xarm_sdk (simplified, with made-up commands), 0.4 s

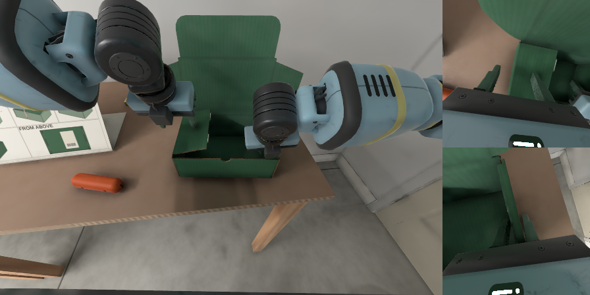R 518 -129 24, 39 -22 -89, -5 -97 22, 27. L 522 110 116, 40 -1 -92, -2 -100 1, 65. Base. Camera 215 1 372, 66 1 -75, 1 -100 0
right.set_servo_cartesian([518.5, -128.8, 23.9, 166.2, -22.9, 2.5])
right.set_gripper_position(210)
left.set_servo_cartesian([521.8, 110.3, 115.6, 179.5, -23.7, -0.7])
left.set_gripper_position(502)
base.move(0.0, 0.0, 0.0)

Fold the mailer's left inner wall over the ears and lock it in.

right.set_servo_cartesian([520.4, -128.7, 18.4, 165.9, -23.5, 2.5])
right.set_gripper_position(205)
left.set_servo_cartesian([523.8, 109.1, 99.3, 179.4, -23.7, -0.6])
left.set_gripper_position(503)
base.move(-0.1, 0.2, 0.0)
